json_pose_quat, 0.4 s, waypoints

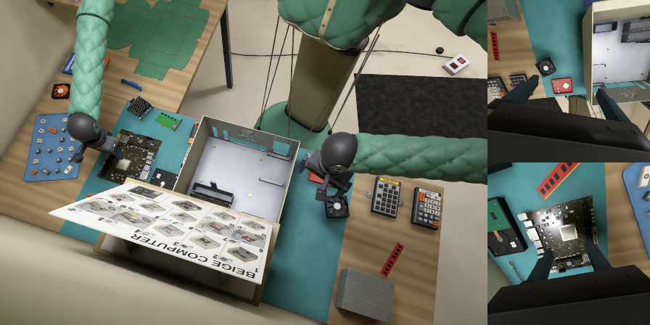R 851 -355 115, 0 0 -100, 33 -94 0, 62. L 565 303 308, 0 0 -100, 0 -100 0, 110. Base. Camera 901 297 1138, -28 -23 -93, -60 80 -1
{"right": {"position": [0.851, -0.355, 0.115], "rotation": [0.001, 0.986, 0.168, -0.001], "gripper": 0.062}, "left": {"position": [0.565, 0.303, 0.308], "rotation": [0.000, 1.000, 0.000, 0.000], "gripper": 0.110}, "base": [0.000, 0.000, 0.000]}

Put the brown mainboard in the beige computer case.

{"right": {"position": [0.851, -0.355, 0.015], "rotation": [0.001, 0.986, 0.168, 0.000]}, "left": {"position": [0.566, 0.304, 0.308]}}
